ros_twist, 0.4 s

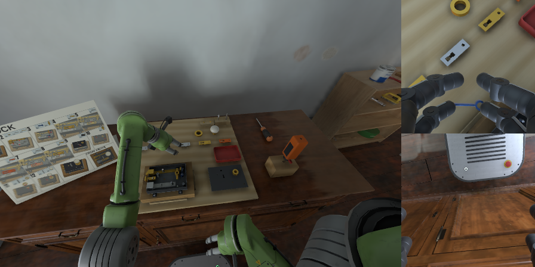R 181 -121 885, 0 0 -100, 9 100 0, 126, tips 18 -74 147, 18 74 147, -18 74 147, -18 -74 147. L 545 58 1072, 36 -36 -86, -72 -70 0, 12, tips 18 16 145, 18 -12 144, -18 -22 147, -18 22 147. Base. Camera 110 -10 1600, 68 -8 -73, -12 -99 0

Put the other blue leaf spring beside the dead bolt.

right_twist: {linear: {x: -0.001, y: 0.000, z: 0.000}, angular: {x: 0.00, y: 0.00, z: 0.00}}
right_gripper: {position: 0.126}
right_thumb: {thumb_x: 0.000, thumb_y: 0.000, thumb_z: 0.000}
right_index: {index_x: 0.000, index_y: 0.000, index_z: 0.000}
right_middle: {middle_x: 0.000, middle_y: 0.000, middle_z: 0.000}
right_ring: {ring_x: 0.000, ring_y: 0.000, ring_z: 0.000}
left_twist: {linear: {x: -0.138, y: 0.007, z: 0.002}, angular: {x: 0.00, y: 0.00, z: 0.71}}
left_gripper: {position: 0.012}
left_thumb: {thumb_x: 0.000, thumb_y: 0.000, thumb_z: 0.000}
left_index: {index_x: 0.000, index_y: 0.000, index_z: 0.000}
left_middle: {middle_x: 0.000, middle_y: 0.000, middle_z: 0.000}
left_ring: {ring_x: 0.000, ring_y: 0.000, ring_z: 0.000}
cmd_vel: {linear: {x: 0.000, y: 0.000}, angular: {z: 0.000}}
